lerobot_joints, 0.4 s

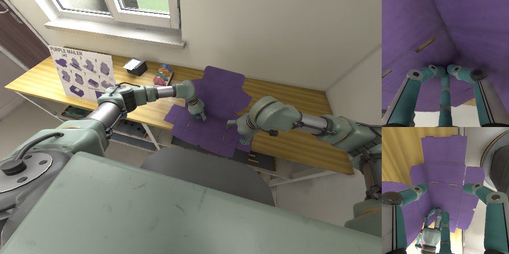R joints 68 37 -84 131 92 -115 -13, 424 -126 149, 31 4 -95, -75 63 -21, 74, tips 0 -46 147, 39 23 147, -38 22 147. L joints 61 27 -84 78 96 -69 -123, 544 69 15, 7 -37 -93, 98 -15 14, 7, tips 0 13 145, 6 -5 143, -12 -7 147. Torso joints 421. Base. Head 15 59. Camera 88 17 660, 49 13 -86, 26 -97 0
{"right_j1.pos": 68.3, "right_j2.pos": 37.3, "right_j3.pos": -83.5, "right_j4.pos": 130.7, "right_j5.pos": 92.4, "right_j6.pos": -114.7, "right_j7.pos": -13.4, "right_grip.pos": 52, "right_thumb_x.pos": 0.0, "right_thumb_y.pos": -45.6, "right_thumb_z.pos": 146.9, "right_index_x.pos": 39.0, "right_index_y.pos": 22.7, "right_index_z.pos": 146.6, "right_middle_x.pos": -38.5, "right_middle_y.pos": 22.3, "right_middle_z.pos": 146.8, "left_j1.pos": 61.4, "left_j2.pos": 26.6, "left_j3.pos": -84.2, "left_j4.pos": 77.9, "left_j5.pos": 96.4, "left_j6.pos": -68.5, "left_j7.pos": -123.1, "left_grip.pos": 5, "left_thumb_x.pos": 0.0, "left_thumb_y.pos": 12.7, "left_thumb_z.pos": 145.5, "left_index_x.pos": 6.2, "left_index_y.pos": -5.2, "left_index_z.pos": 142.9, "left_middle_x.pos": -12.5, "left_middle_y.pos": -6.7, "left_middle_z.pos": 146.7, "t1.pos": 421.1, "forward.pos": 0.0, "left.pos": 0.0, "turn_left.pos": 0.0, "pan.pos": 15.0, "tilt.pos": 59.1}

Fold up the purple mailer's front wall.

{"right_j1.pos": 67.8, "right_j2.pos": 22.9, "right_j3.pos": -95.4, "right_j4.pos": 132.7, "right_j5.pos": 88.4, "right_j6.pos": -128.8, "right_j7.pos": 30.9, "right_grip.pos": 53, "right_thumb_x.pos": 0.0, "right_thumb_y.pos": -45.7, "right_thumb_z.pos": 146.8, "right_index_x.pos": 39.4, "right_index_y.pos": 22.8, "right_index_z.pos": 146.7, "right_middle_x.pos": -38.8, "right_middle_y.pos": 22.6, "right_middle_z.pos": 146.8, "left_j1.pos": 60.6, "left_j2.pos": 25.9, "left_j3.pos": -84.4, "left_j4.pos": 76.4, "left_j5.pos": 96.5, "left_j6.pos": -68.3, "left_j7.pos": -124.2, "left_grip.pos": 13, "left_thumb_x.pos": 0.0, "left_thumb_y.pos": 14.7, "left_thumb_z.pos": 146.7, "left_index_x.pos": 18.8, "left_index_y.pos": -10.0, "left_index_z.pos": 150.0, "left_middle_x.pos": -12.8, "left_middle_y.pos": -6.8, "left_middle_z.pos": 146.8, "t1.pos": 419.4, "forward.pos": 0.1, "left.pos": -0.2, "turn_left.pos": 0.0, "pan.pos": 14.9, "tilt.pos": 59.1}
